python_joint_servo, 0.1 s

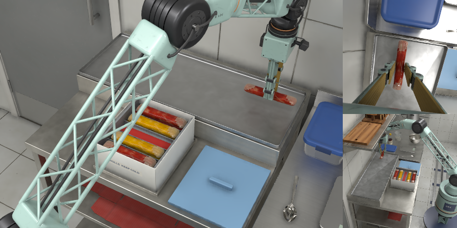R joints 108 44 69 0 67 -109, -264 -888 154, 0 1 -100, -2 100 1, 34. Torso joints 15. Base. Camera -560 349 1209, 35 -63 -69, -88 -48 0
arm.servo_j([1.890, 0.775, 1.199, -0.004, 1.172, -1.910])
arm.gripper.move(0.034)
torso.move(0.015)
base.move(0.000, 0.000, 0.000)

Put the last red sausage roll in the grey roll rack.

arm.servo_j([1.884, 0.753, 1.235, -0.004, 1.158, -1.904])
arm.gripper.move(0.033)
